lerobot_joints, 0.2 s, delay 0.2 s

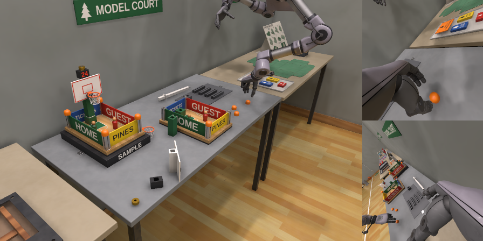R joints 1 50 128 97 -82 44, 349 -213 410, -57 67 -48, 82 38 -43, 96, tips 15 -12 123, 26 105 124, 5 106 125, -16 106 122, -40 102 103. L joints -54 11 119 46 -44 -69, 96 223 73, 1 0 -100, -62 78 -1, 45, tips 15 -16 124, 23 -76 125, 5 -77 125, -11 -40 66, -27 -38 59. Torso joints 662. Base. Camera 20 1845 753, 26 -83 -49, -95 -31 1
{"right_j1.pos": 0.6, "right_j2.pos": 50.2, "right_j3.pos": 128.0, "right_j4.pos": 96.7, "right_j5.pos": -82.2, "right_j6.pos": 44.0, "right_grip.pos": 100, "right_thumb_x.pos": 15.1, "right_thumb_y.pos": -12.1, "right_thumb_z.pos": 123.0, "right_index_x.pos": 25.9, "right_index_y.pos": 105.5, "right_index_z.pos": 124.4, "right_middle_x.pos": 5.0, "right_middle_y.pos": 106.4, "right_middle_z.pos": 125.3, "right_ring_x.pos": -16.1, "right_ring_y.pos": 106.2, "right_ring_z.pos": 121.7, "right_little_x.pos": -39.7, "right_little_y.pos": 102.0, "right_little_z.pos": 103.2, "left_j1.pos": -53.7, "left_j2.pos": 10.9, "left_j3.pos": 119.2, "left_j4.pos": 45.6, "left_j5.pos": -43.9, "left_j6.pos": -69.3, "left_grip.pos": 47, "left_thumb_x.pos": 15.1, "left_thumb_y.pos": -16.4, "left_thumb_z.pos": 124.0, "left_index_x.pos": 23.1, "left_index_y.pos": -76.5, "left_index_z.pos": 125.5, "left_middle_x.pos": 5.0, "left_middle_y.pos": -77.2, "left_middle_z.pos": 125.4, "left_ring_x.pos": -11.3, "left_ring_y.pos": -40.1, "left_ring_z.pos": 66.1, "left_little_x.pos": -27.1, "left_little_y.pos": -38.0, "left_little_z.pos": 59.1, "t1.pos": 662.4, "forward.pos": 0.0, "left.pos": 0.0, "turn_left.pos": 0.0}

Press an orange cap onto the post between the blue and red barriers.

{"right_j1.pos": 0.6, "right_j2.pos": 50.2, "right_j3.pos": 128.0, "right_j4.pos": 96.8, "right_j5.pos": -82.2, "right_j6.pos": 44.0, "right_grip.pos": 100, "right_thumb_x.pos": 15.0, "right_thumb_y.pos": -12.0, "right_thumb_z.pos": 123.1, "right_index_x.pos": 25.9, "right_index_y.pos": 105.4, "right_index_z.pos": 124.4, "right_middle_x.pos": 5.0, "right_middle_y.pos": 106.3, "right_middle_z.pos": 125.3, "right_ring_x.pos": -16.1, "right_ring_y.pos": 106.2, "right_ring_z.pos": 121.8, "right_little_x.pos": -39.7, "right_little_y.pos": 102.0, "right_little_z.pos": 103.2, "left_j1.pos": -52.3, "left_j2.pos": 10.4, "left_j3.pos": 116.6, "left_j4.pos": 46.5, "left_j5.pos": -43.6, "left_j6.pos": -70.9, "left_grip.pos": 48, "left_thumb_x.pos": 15.2, "left_thumb_y.pos": -16.3, "left_thumb_z.pos": 124.0, "left_index_x.pos": 23.5, "left_index_y.pos": -76.5, "left_index_z.pos": 125.5, "left_middle_x.pos": 5.0, "left_middle_y.pos": -77.2, "left_middle_z.pos": 125.4, "left_ring_x.pos": -11.4, "left_ring_y.pos": -40.1, "left_ring_z.pos": 66.2, "left_little_x.pos": -27.4, "left_little_y.pos": -37.9, "left_little_z.pos": 58.7, "t1.pos": 662.4, "forward.pos": -0.2, "left.pos": 0.2, "turn_left.pos": 0.0}
